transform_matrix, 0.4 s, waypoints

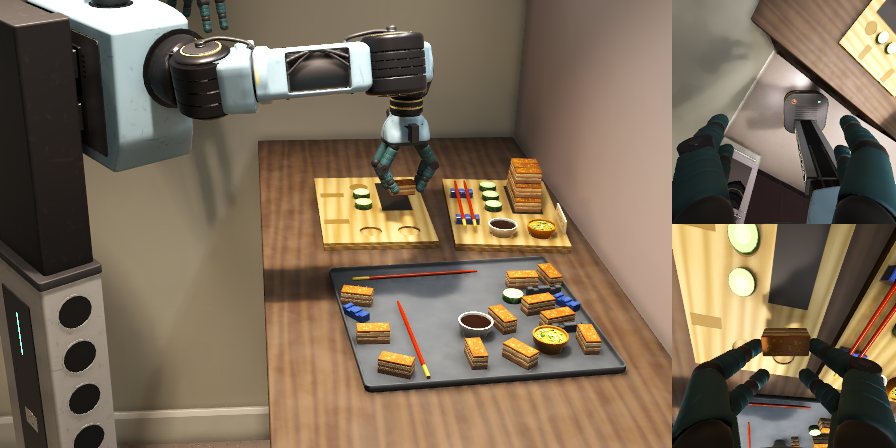R 505 -220 90, -5 -8 -100, 91 -42 -1, 44, tips 19 -28 131, 19 32 131, -19 24 130, -19 -24 130. L 349 219 335, 0 0 -100, 0 -100 0, 112, tips 19 66 131, 19 -66 131, -19 -66 131, -19 66 131. Base. Camera -676 -1403 789, 59 69 -43, 76 -65 2
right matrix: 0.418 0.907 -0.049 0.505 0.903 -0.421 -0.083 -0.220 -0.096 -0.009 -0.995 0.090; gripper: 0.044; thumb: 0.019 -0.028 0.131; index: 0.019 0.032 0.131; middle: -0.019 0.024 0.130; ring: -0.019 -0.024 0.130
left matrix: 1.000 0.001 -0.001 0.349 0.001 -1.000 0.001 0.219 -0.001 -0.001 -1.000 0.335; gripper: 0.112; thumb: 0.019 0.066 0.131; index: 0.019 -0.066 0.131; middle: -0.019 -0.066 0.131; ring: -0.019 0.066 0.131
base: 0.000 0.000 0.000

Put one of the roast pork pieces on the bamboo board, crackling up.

right matrix: 0.583 0.811 -0.047 0.527 0.808 -0.585 -0.067 -0.184 -0.082 0.001 -0.997 0.082; gripper: 0.029; thumb: 0.019 -0.025 0.131; index: 0.019 0.028 0.131; middle: -0.019 0.027 0.131; ring: -0.019 -0.027 0.131
left matrix: 1.000 0.001 -0.001 0.349 0.001 -1.000 -0.001 0.219 -0.001 0.001 -1.000 0.335
